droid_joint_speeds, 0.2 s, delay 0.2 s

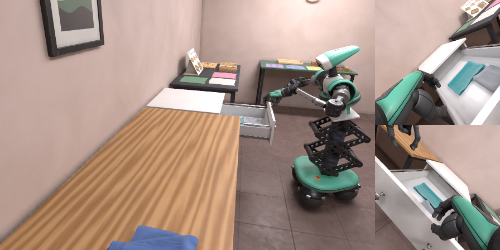R joints 70 58 -62 140 31 -76 62, 487 -97 816, 21 6 -98, 94 25 21, 13, tips 15 33 124, 24 60 126, 6 61 125, -10 40 66, -22 39 59. L joints 85 71 -65 128 48 -53 47, 570 172 879, 32 -10 -94, -89 30 -34, 46, tips 15 -16 125, 24 -77 125, 6 -78 125, -10 -40 66, -21 -39 60. Torso joints 123. Base. Camera 824 2297 1540, 16 -91 -39, -98 -19 3

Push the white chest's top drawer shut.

[-0.11, -0.10, -0.12, 0.04, -0.29, -0.05, 0.13, 0.87, 0.000, 0.000, 0.000, 0.000, 0.000, 0.000, 0.000, 0.000, 0.000, 0.000, 0.000, 0.000, 0.000, 0.000, 0.000, 0.00, 0.00, 0.00, 0.00, 0.00, 0.00, 0.00, 0.51, 0.000, 0.000, 0.000, 0.000, 0.000, 0.000, 0.000, 0.000, 0.000, 0.000, 0.000, 0.000, 0.000, 0.000, 0.000, 0.000, 0.000, 0.000, 0.00]
